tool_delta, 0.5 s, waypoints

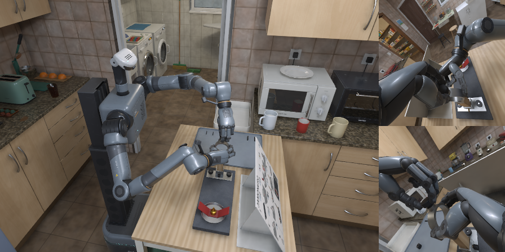R 155 786 962, 18 31 93, 98 0 -18, 61, tips 17 7 124, 27 85 125, 6 85 125, -14 43 57. L 155 724 968, 0 100 0, -19 0 98, 23, tips 18 -27 123, 25 -67 125, 6 -66 125, -13 -40 64. Base. Camera 1005, 0 56 83, 100 0 0

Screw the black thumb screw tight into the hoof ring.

R500500500500500500485t503535494i499481498m499483497r500500500 L500500500500500503507t500503500i500496500m500496500r500500501 B500500500
